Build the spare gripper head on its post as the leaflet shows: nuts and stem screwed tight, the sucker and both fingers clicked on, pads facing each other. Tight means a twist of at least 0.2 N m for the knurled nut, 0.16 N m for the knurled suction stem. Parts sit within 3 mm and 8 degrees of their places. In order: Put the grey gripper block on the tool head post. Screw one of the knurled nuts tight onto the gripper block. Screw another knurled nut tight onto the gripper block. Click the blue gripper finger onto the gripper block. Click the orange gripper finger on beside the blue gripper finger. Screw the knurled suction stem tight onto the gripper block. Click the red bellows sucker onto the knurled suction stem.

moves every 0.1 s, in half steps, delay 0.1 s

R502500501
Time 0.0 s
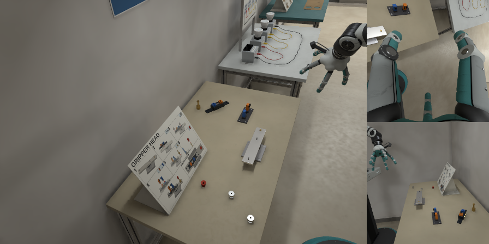C540 R639643490507582556599499488158t500410647i585472647m553573647r447573647l415472647e678556370

R495502502498488493500t500504500i496501500m498497500r502497500l504501500
R483508504496470483500t500507500i493502500m496494500r504494500l507502500
R469514507495452474500t500510500i491503500m494492500r506492500l509503500
R462518511493436467500t500510500i491503500m494492500r506492500l509503500
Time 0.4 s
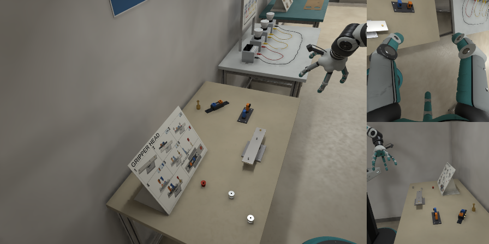C540 R635645491505583555599488509149t500417647i578474647m548567647r452567647l422474647e676556372

R455520511493428463500t500508500i490503500m494492500r506492500l510503500
R453522510494424461500t500506500i490503500m494492500r506492500l510503500
R454524508494422461500t500505500i490504500m494491500r506491500l510504500
R454524508495420462500t500506500i490504500m494491500r506491500l510504500
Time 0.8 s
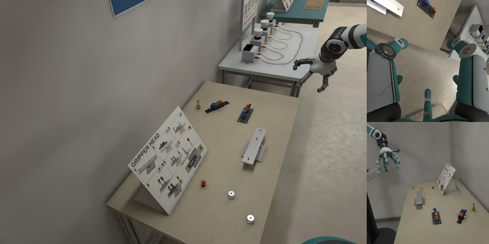C540 R626649493500585552577466554128t500426647i568478647m542558647r458558647l432478647e673557377

R455524506497420463500t500507500i490504500m494491500r506491500l510504500
R453524505499420463500t500507500i491503500m494492500r506492500l509503500
R453526505501420464500t500508500i496501500m497497500r503497500l504501500
R453526505501418464500t500508500i497501500m498497500r502497500l503501500
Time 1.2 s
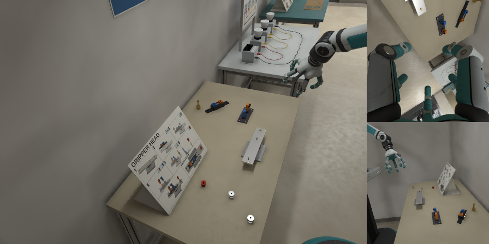C540 R614656494494587549513452587105t500436647i556482647m535547647r465547647l444482647e667558386

R454526504501418464500t500500499i495501499m497496499r503496499l505501499
R454528502503418465500t500509499i480506497m488483497r512483497l520506497
R453528499505420465500t500499500i499500500m500500499r500500499l501500500
R453528499506418468500t500503500m503504500r497504500
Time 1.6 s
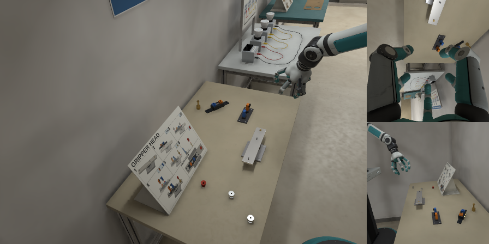C540 R604662495490589545455455578086t500442646i546485646m528539646r472539646l454485646e663560391

R453528499506418468500t500502500i508498501m505507501r495507501l492498501
R456530498508418469500t500502500i505499500m503504501r497504501l495499500
R456530498510418469500
R456530496510418469500
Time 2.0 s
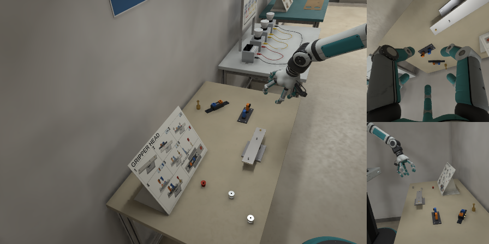C540 R593668495485590542410470533097t500444647i553483647m533545647r467545647l447483647e658562397

R455530494511418470500
R455532494511416470500
R455532494513416473500
R456532492514416473500
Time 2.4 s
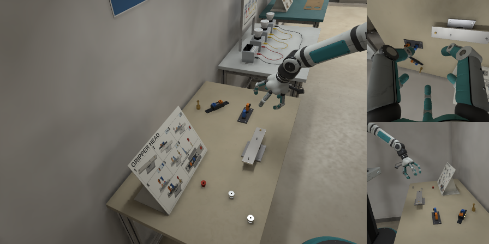C540 R583676494481591538405492471098t500443647i554483646m534546647r466546647l446483646e652566402

R459532491514418473500
R457534490514418473500
R457536490516416474500
R457536488518416475500
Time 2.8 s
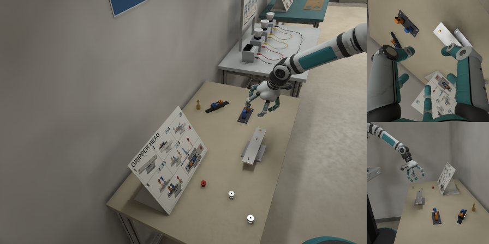C540 R573683492477591534441514421098t500443647i554483646m534546647r466546647l446483646e646570407

R460534487519416477500
R460534487519418477500
R464534488519422479500
R466532487516428480500
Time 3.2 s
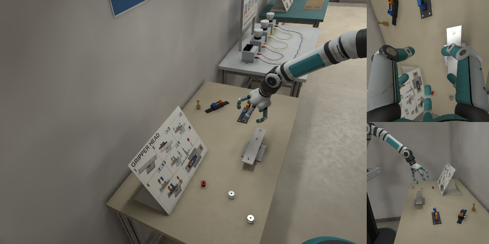C540 R562692489473591530509534406098t500443647i554483646m534546647r466546647l446483646e638576411

R473528487515440484500
R480520490513454488500
R490512494509470493500
hold
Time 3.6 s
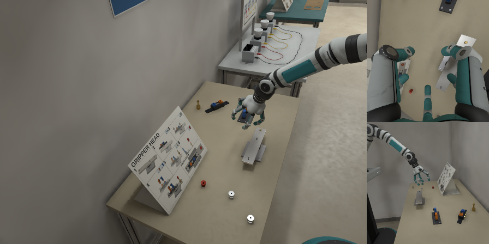C540 R557697487471591529543539418098t500443647i554483646m534546647r466546647l446483646e635578412

hold
R502498501
hold
hold
R503498499 B504496500
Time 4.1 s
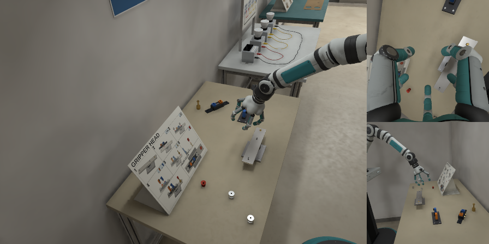C540 R557698487471591529545539420098t500443647i554483646m534546647r466546647l446483646e634579413

B511488500
B519480500
B525473500
B531467500
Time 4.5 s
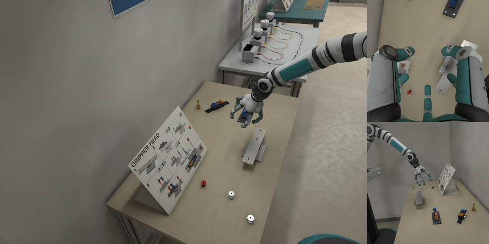C540 R556697494471591529545540420098t500443647i554483646m534546647r466546647l446483646e633579423

B536461500
B540457500
B543454500
B546452500
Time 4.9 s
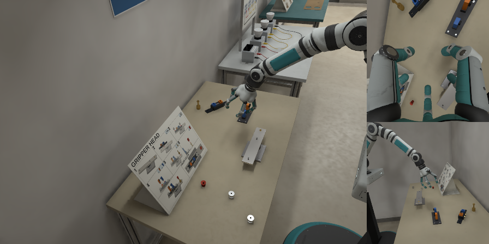C540 R553698515471591529545539420098t500443647i554483646m534546647r466546647l446483646e630579441

B546451500
B546451501
B544453501
B541456500
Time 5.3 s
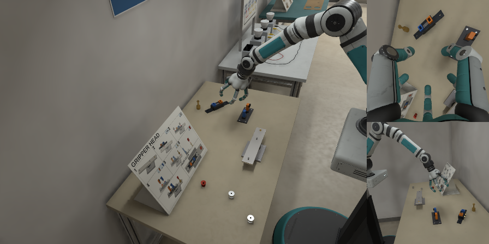C540 R548698544471591529545539420098t500443647i554483646m534546647r466546647l446483646e626579469

B537461500
B532466500
B526472500
B519479500
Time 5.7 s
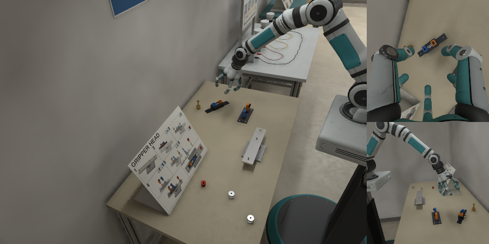C540 R545698567471591528545539420098t500443647i554483646m534546647r466546647l446483646e623579493

B512487500
B506494500
hold
hold
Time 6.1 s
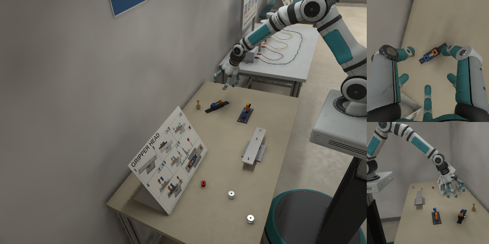C540 R544698576471591528545539420098t500443647i554483646m534546647r466546647l446483646e621578502

hold
hold
hold
hold
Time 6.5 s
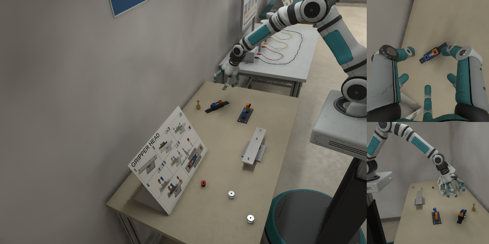C540 R543698576471591529545539420098t500443647i554483646m534546647r466546647l446483646e621579502

hold
R503502499
R503514499e499518502
R503532499e499536502
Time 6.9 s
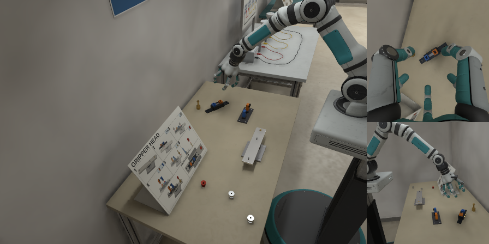C540 R544698576471591529545539420098t500443647i554483646m534546647r466546647l446483646e621579502

R502544501e497546501
R502544501e497546503
R502540501e499544502
R503530499e503538499
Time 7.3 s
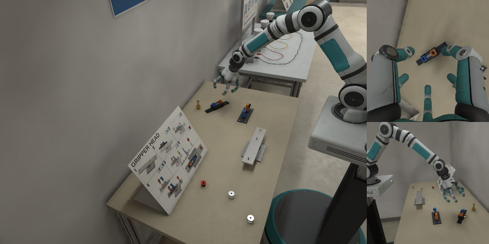C540 R543708576471591528545539420098t500443647i554483646m534546647r466546647l446483646e621587502

R503514499e503522499
hold
hold
hold
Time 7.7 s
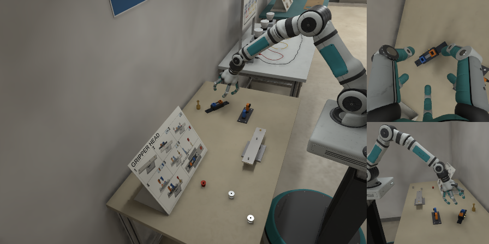C540 R543711576471591529545539420098t500443647i554483646m534546647r466546647l446483646e621592502

hold
R497496503494500493500
R489496506487500489500
R486506509481500482500
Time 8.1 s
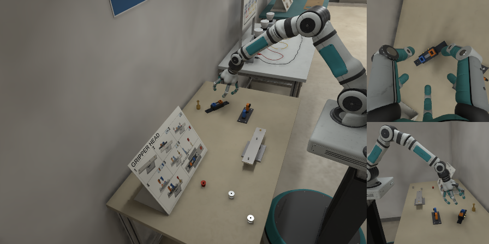C540 R543711576474593526546535419098t500443647i554483646m534546647r466546647l446483646e620593502

R486520509478500479500
R481538510478500479500
R476554512482500480500
R473564513485500483500
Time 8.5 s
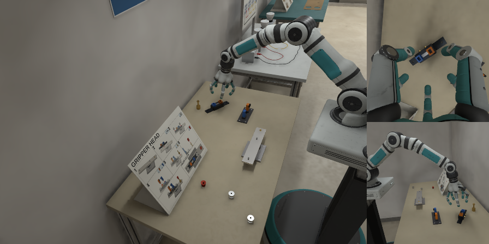C540 R539717578489599511550515415098t500443647i554483646m534546647r466546647l446483646e613604509

R473564513486500486500
R480554512489500489500
R486540508492498493500
R495520502
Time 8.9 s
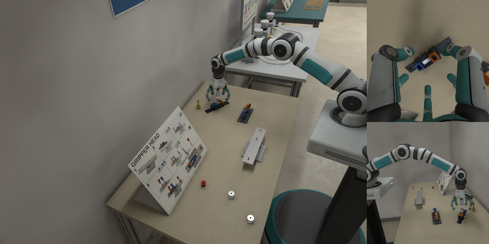C540 R534731580499600501551501414098t500443647i554483646m534546647r466546647l446483646e604624516

R500506500500500500500
hold
hold
hold
hold
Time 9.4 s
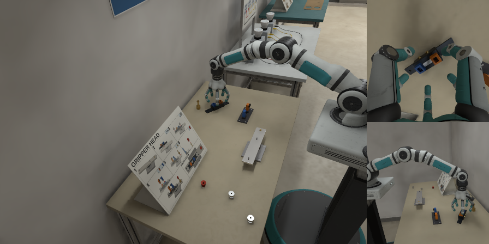C540 R533732581500600500551500414098t500443647i554483646m534546647r466546647l446483646e602628518

hold
R504496500
hold
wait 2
R503516499
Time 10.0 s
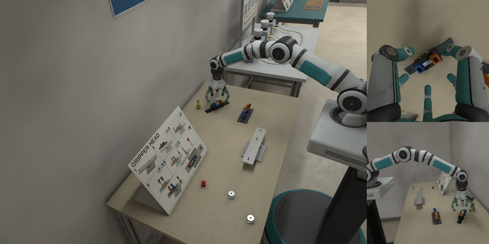C540 R533732581500600500551500414098t500443647i554483646m534546647r466546647l446483646e603628518

R501536498
R501544498
R502540501
R502532501500500500500
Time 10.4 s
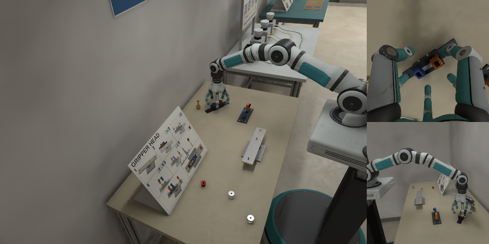C540 R533739581500600500551500414098t500443647i554483646m534546647r466546647l446483646e602632518

R503522499t500502500i498500500m499499500r501499500l502500500
R503512499t500505500i495501500m497496500r503496500l505501500
Rt500509500i492502500m495493500r505493500l508502500
Rt500510500i490503500m494491500r506491500l510503500
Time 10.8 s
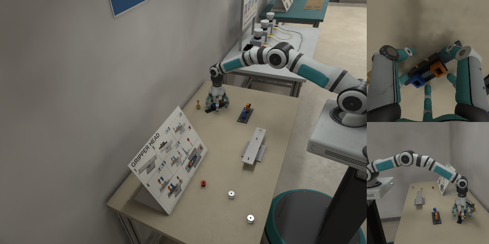C540 R533744581500600500551500414092t500446647i551483647m532544647r468544647l449483647e601635519

Rt500511500i489504500m493491500r507491500l511504500
Rt500511500i489504500m493490500r507490500l499500500
Rt500511500i501500500m493490500r507490500l499499500
Rt500511500m493490500r507490500
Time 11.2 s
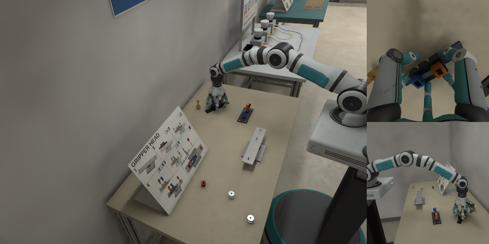C540 R533744581500600500551500414069t500459647i545486647m525535647r475535647l453485647e601635519

Rt500511500m493491500r507491500
R503498499t500511500m493491500r507491500
Rt500502499i493502499m497496498r503496498l506502499
Rt500508494i479506494m491487491r509487491l520507495
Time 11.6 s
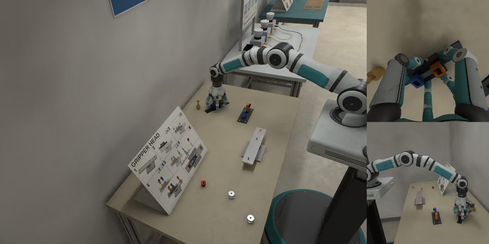C540 R533744581500600500551500414044t500472647i547485647m518525648r482525648l451484647e601635519

Rt500519488i466511487m483476482r517476482l534511488
Rt500525485i460513481m481471477r519471477l541514482
Rm484473481r516473481
Ri461512482m487474482r513474482l540513482
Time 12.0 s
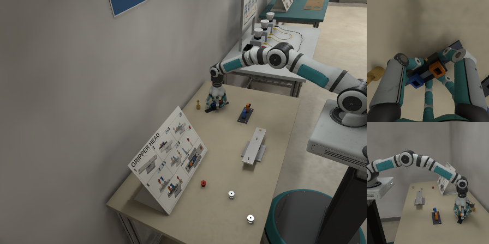C540 R533744581500600500551500414036t500472645i543487646m512522644r488522644l454485646e601635519

Rm488474483
Rm488473483r512473483
Ri461511482m489473483r511473483l540512483
hold
Rm490473483r510472483
R503494499
hold
Rt500524485i461512481m491473483r509472483l540512482
hold
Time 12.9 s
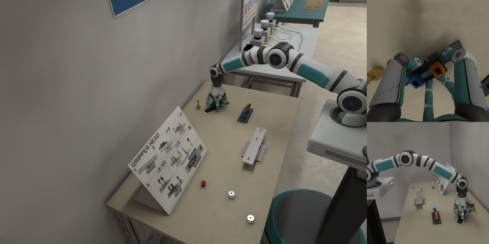C540 R533744581500600500551500414036t500472645i543487646m512522644r487522644l454485646e601635519

Rt500525485m492472484r508472483
hold
R501480496500506500500m493472484r507472484
R503450493501516503500
R509432478504528506500
R517430457508538512500i460511481m494472485r506471484l541513481
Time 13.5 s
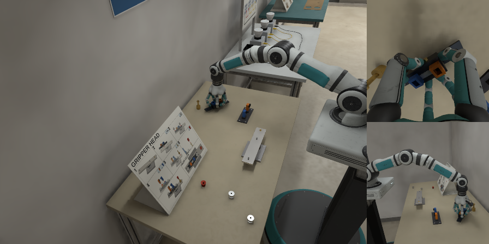C540 R533740580500600500546500411036t500472645i543487646m513522644r487522644l454485646e602631518

R520436441509542516500
R522446431509546521500
R524456426510552525500m495472485r505471485
R527460418507556531500
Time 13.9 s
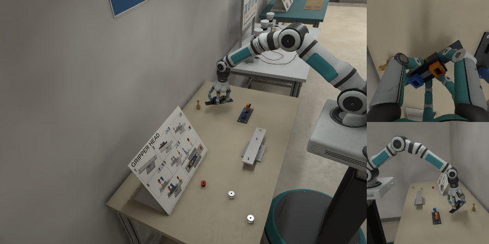C540 R537727569489599509516510402036t500472645i543486646m513522644r487522644l454485646e608608508

R530462411503560536500i460512480m496472485r504471484
R533466403495564536500
R534470401486568535500m497472485r503471484l541513480
R532472399480570531500
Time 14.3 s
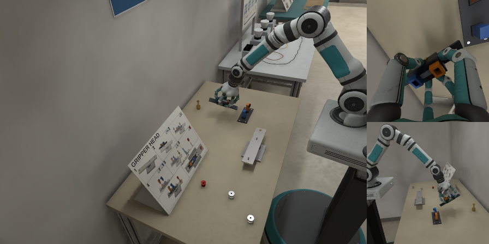C540 R543718547469593521462509408036t500472645i543486646m513522644r487522644l454485646e622586490

R532476394471572525500m498472486r502471485
R533478391464572521500
R534480389461572517500
R532484394463568514500
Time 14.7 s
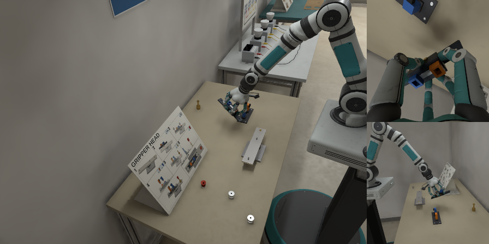C540 R548714527463591521425484436036t500472645i543486646m513522644r487522644l454485646e629580481

R528488404464560503500m499472486r501471485
R525490413465554495500
R524494411466554487500m500472487r500471486
R527496403468554477500
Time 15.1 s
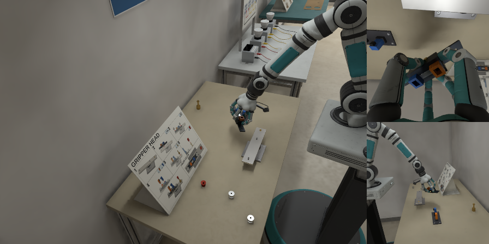C540 R554712505467594514406470483036t500472645i543486646m513522644r487521644l454485646e636575472

R529500397472552472500
R529508396477550470500
R527520403483542472500i459512479m501472487r499471486
R522530416489534479500
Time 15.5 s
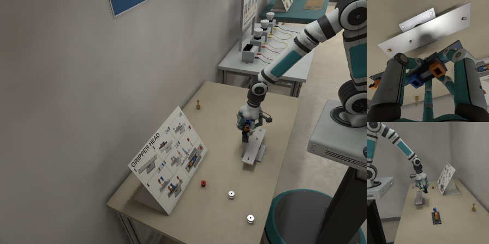C540 R561713480491600503405491530036t500472645i543486646m514522644r486521645l454485646e633576466

R518538443495526485500
R511540472497518492500
R505528491
R503510499498502499500m502472487
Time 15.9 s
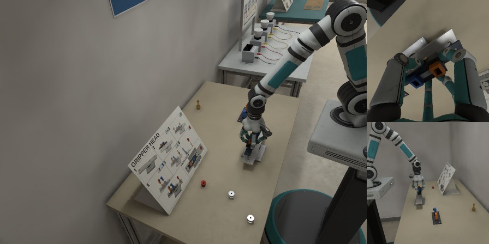C540 R564721470500600500411500546036t500472645i543486646m514522644r486521645l454485646e627578464

hold
hold
hold
hold
R501498503
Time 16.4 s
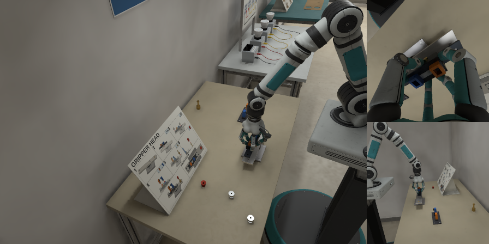C540 R564723470501600500411501546036t500472645i543486646m514522644r486521645l454485646e625579465

hold
hold
R504496501501500503500
Ri459511478m502472488r498472487l542512479
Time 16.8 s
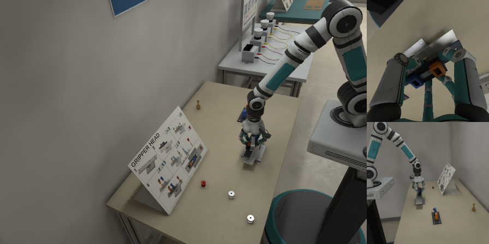C540 R564723470500600500411500546036t500472645i543486646m514522644r486521645l454485646e625579465

hold
Ri459511479m502473488l541512480
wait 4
R504498500
R508500497499500497500
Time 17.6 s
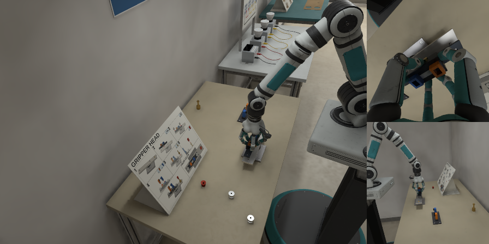C540 R564723470500600500411500546037t500472645i543486646m514522645r486522645l454485646e625579465

R511502494
R508504495
R505504498
R504504501r498472488l541511480
